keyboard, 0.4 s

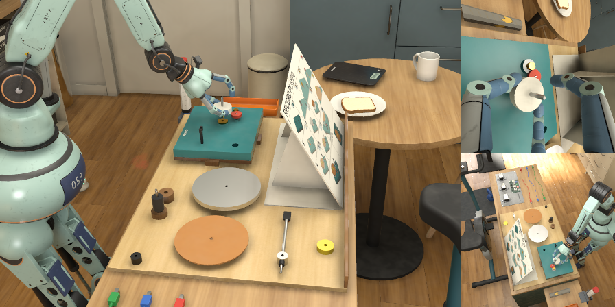R -53 750 1498, 66 71 24, 63 -36 -69, 55, tips 0 -37 147, 26 15 145, -34 20 147. Base. Camera 869, -2 53 85, 100 5 0

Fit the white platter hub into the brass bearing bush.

> a1 f3 w1 l1 x15 thumb 0 2 -1 index -2 -2 -1 middle 3 -3 -2
